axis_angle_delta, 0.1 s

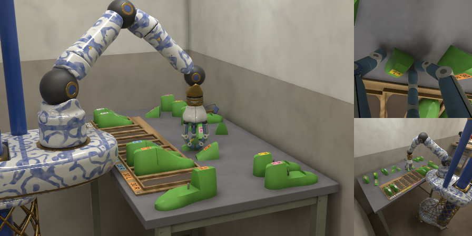R 534 107 875, 0 0 -100, -32 -95 0, 40, tips 0 -60 147, 10 6 147, -10 6 147. Base. Camera -112 -1463 1456, 33 90 -27, 94 -35 -2

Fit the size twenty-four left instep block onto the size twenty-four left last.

position: -0.1 0.1 -0.8; rotation: 0.60 -0.76 0.25 0.2; gripper: 4.0; thumb: 0.0 0.0 0.0; index: 0.0 0.0 0.0; middle: 0.1 0.0 0.0
base: 0.0 0.0 0.0
